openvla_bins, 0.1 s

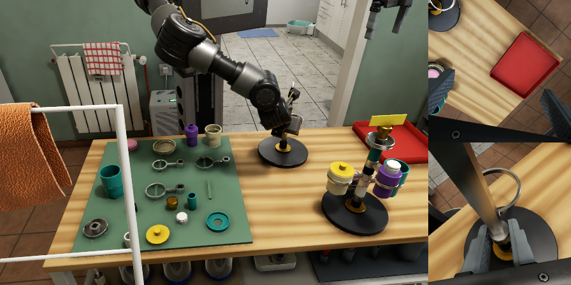R 233 -46 998, 36 14 92, 88 27 -38, 23. L 488 -320 887, 0 81 58, 87 -28 39, 110. Base. Camera 647, 0 -81 -58

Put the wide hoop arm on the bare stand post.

128 133 131 128 128 128 0 128 128 128 128 128 128 255 128 128 128
